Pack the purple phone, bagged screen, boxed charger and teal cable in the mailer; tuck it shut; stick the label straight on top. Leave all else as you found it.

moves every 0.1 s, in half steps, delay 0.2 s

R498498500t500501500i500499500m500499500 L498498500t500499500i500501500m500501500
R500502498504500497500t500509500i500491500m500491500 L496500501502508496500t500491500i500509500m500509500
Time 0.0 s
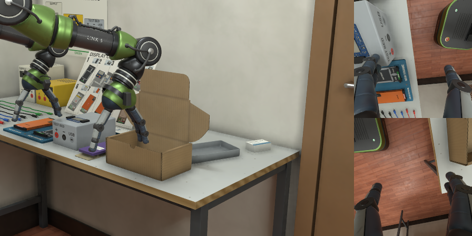C513 R468587538500600500579500562126t500425646i512574647m488574647e408502513 L388595635500600500421500438126t500575645i512426647m488426647e334504604

R505508495509500489500t500512500i500488500m500488500 L495502507505520493500t500488500i500512500m500512500
R507516489518500482500t500511499i500489499m500489499 L492504513507538489500t500495500i500501500m500501500
R512520485526498473500t500510499i500490499m500490499 L488502519510554487500t500490502i500507502m500507502
R512516481528498471500t500511500i500489500m500489500 L483498524512566487500t500497500i500504500m500504500
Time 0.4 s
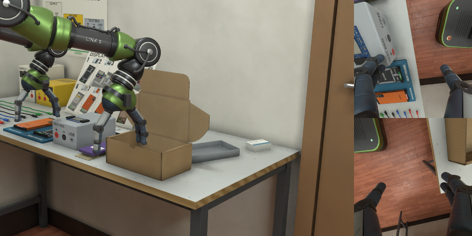C513 R469588538503600503579496562111t500435646i512563647m488563647e407503513 L388595636502600501418502443112t500565646i512436647m488436647e333505603

R511504477526500473500t500512500i500488500m500488500 L479496526513570492500t500490501i500508501m500508501
R507488479521500476500t500512500i500488500m500488500 L470490527512572498500t500479501i500516502m500516502
R502476480515502480500t500504500i500497500m500497500 L464484528514572502500t500503499i500499499m500499499
R500476488510502485500t500515499i500489500m500489500 L453476520513572506500
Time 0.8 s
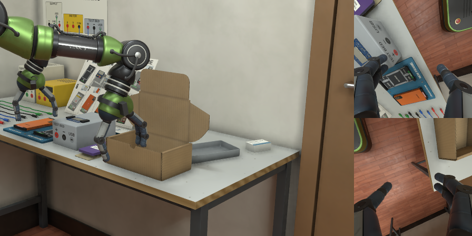C513 R472590535519596519576473559080t500451645i512548647m488548647e396511504 L385595640510599505402511482092t500553647i512444649m488444649e326510598

Rt500503500i500498500m500498500 L440466509513572508500
Rt500515498i500488499m500488499 L427456491513570508500
Rt500497500i500501500m500501500 L415444471511566505500
Ri500501500m500501500 L407436456512562503500
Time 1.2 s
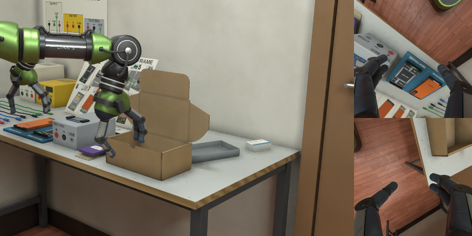C513 R472587533525594523574466557066t500459645i512542647m488542647e391514501 L378591643510599508402508519104t500561646i512440647m488440647e319515593

L404428446510556501500
L407426440510550501500
Ri500501500m500501500 L411424440508546501500
L422430448508540503500
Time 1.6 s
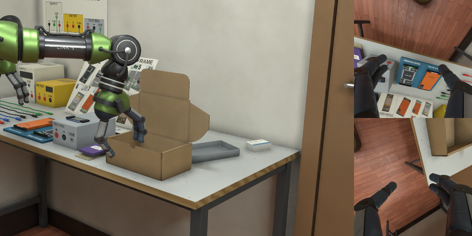C513 R472587533525594523574466557067t500457645i512541646m488541646e391514501 L362579635512599510417504555106t500562646i512439647m488439647e294521578

L436440460506534503500
L457460474504522502500
L475478487502512502500
hold
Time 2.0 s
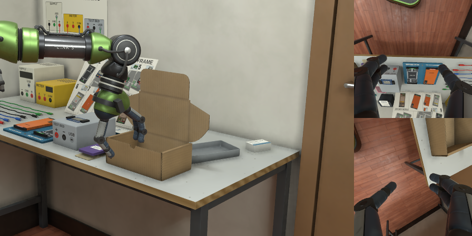C513 R472587533525594523574466557068t500457645i512542646m488542646e391514501 L350568628513599512430501571106t500562646i512439647m488439647e279521570

hold
hold
hold
hold
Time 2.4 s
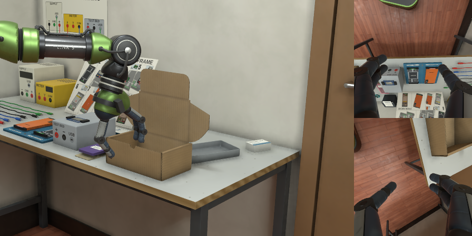C513 R472587533525594523574466557068t500457645i512542646m488542646e391514501 L349567627512599512431500573106t500562646i512439647m488439647e277521570

hold
R496496500
R496496500
hold
L496500498
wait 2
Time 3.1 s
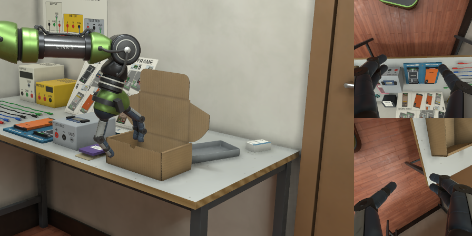C513 R472587533525594523574466557068t500457645i512542646m488542646e391514501 L349567627512599512431500573106t500562646i512439647m488439647e277521570

L498498500
hold
B505497501
B513491503
B522485506
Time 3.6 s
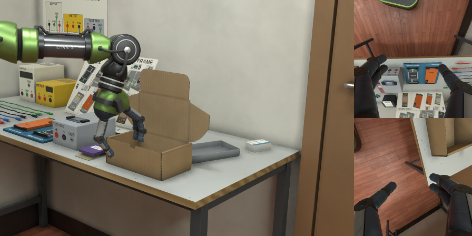C513 R472587533525594523574466557068t500457645i512542646m488542646e391514501 L349567627512599512431500573106t500562646i512439647m488439647e277521570

R506504499 B530479508
B538474510
B544470511
B550467512
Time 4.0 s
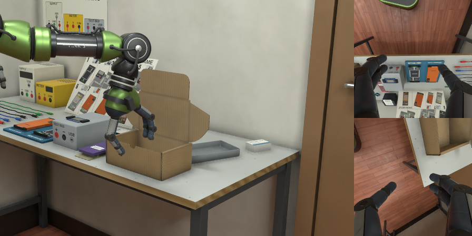C513 R480586537525594524573465559068t500457645i512542646m488542646e401514503 L356567628512598512430500572106t500562646i512439647m488439647e286521570

B554464513
B557462515
B558461515
B558460515
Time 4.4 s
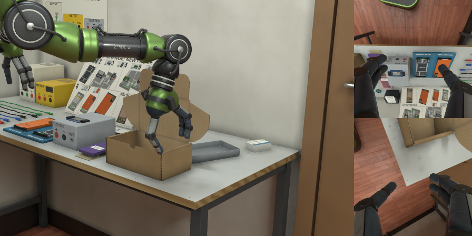C513 R505587544524594524571466561068t500457645i512542646m488542646e426514508 L378567632512599512428500569106t500562646i512439647m488439647e309521571

B557461514
B555463514
B551466513
B545470512
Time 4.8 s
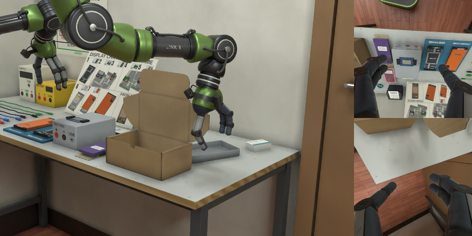C513 R533587555523594525569466564068t500457645i512542646m488542646e455514516 L403567637511599513425500566106t500562646i512439647m488439647e336521574

B538474510
B531479508
B523484506
B515490504
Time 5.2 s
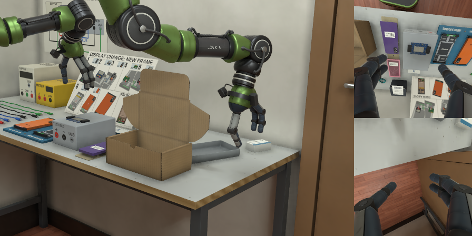C513 R556587565522594526567466567068t500457645i512542646m488542646e478514523 L422567642510599513423500563106t500562646i512439647m488439647e357521576

hold
hold
hold
hold
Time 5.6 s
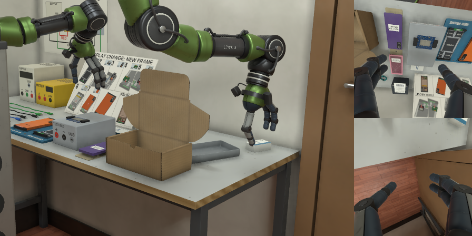C513 R563587569521594526566466567068t500457645i512542646m488542646e487514525 L429567644510599513422500562106t500562646i512439647m488439647e365521577

hold
hold
hold
hold
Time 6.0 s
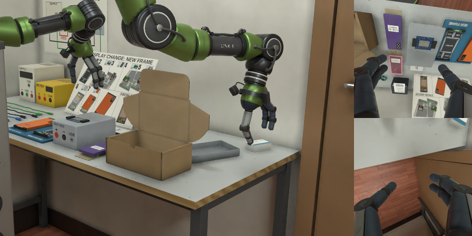C513 R562587569522594527566466567068t500457645i512542646m488542646e487514525 L428567644511599513422500562106t500562646i512439647m488439647e365521578

hold
hold
R498502500 L498504500
R500516500e504516502 L500516500e504518502
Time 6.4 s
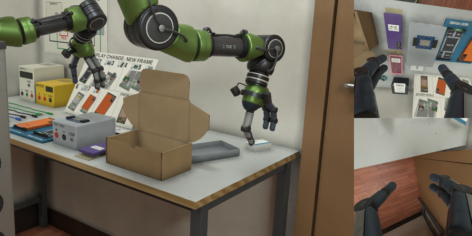C513 R563587569522594526566466567068t500457645i512542646m488542646e487514525 L428567644510599513422500562106t500562646i512439647m488439647e365521578

R500534500e502534502 L500534500e502536502
R498552500e502550500 L498552500e502550500
R498562500e502554502 L498564500e500554500
R498562500e502554502 L498562500e500554500
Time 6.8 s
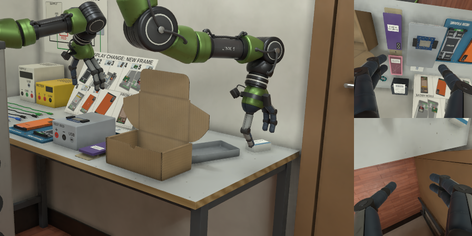C513 R563589569522594527566466567068t500457645i512542646m488542646e487516526 L428570644510599513422500562106t500562646i512439647m488439647e365523578

R498556500e502554500 L498558498e500554500
R498552498e502554500 L498552498e502554500
R498544498e500554500 L498544498e502554500
R498530498e498544500 L498530500e502544502
